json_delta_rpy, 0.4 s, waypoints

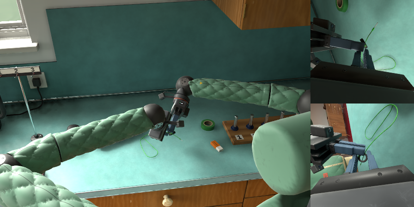R 750 45 78, -63 54 -56, 63 -6 -77, 28. L 751 66 78, 48 -39 -79, -57 55 -61, 10. Camera -200 372 889, 80 -22 -56, -28 -96 -2

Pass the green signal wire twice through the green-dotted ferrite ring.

{"right": {"position": {"x": 0.0, "y": -0.1, "z": 0.2}, "rotation": {"roll": 0.0, "pitch": 0.1, "yaw": 0.0}, "grip": 0.00}, "left": {"position": {"x": -14.2, "y": 12.3, "z": 24.1}, "rotation": {"roll": -0.1, "pitch": -0.3, "yaw": -0.2}}}
